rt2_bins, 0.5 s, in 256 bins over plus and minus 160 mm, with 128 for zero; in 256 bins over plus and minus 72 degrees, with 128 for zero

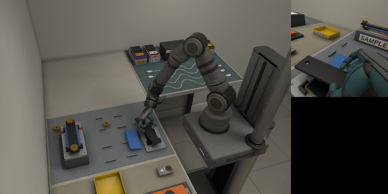R 364 -84 49, -10 59 -80, 98 19 2, 22, tips 14 15 91, 14 62 92, 5 37 53. Base. Camera 691 717 988, -27 -72 -64, -95 32 4

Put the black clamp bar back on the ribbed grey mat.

0 128 128 144 128 128 128 233 128 128 128 128 128 128 128 128 128 128 128 128
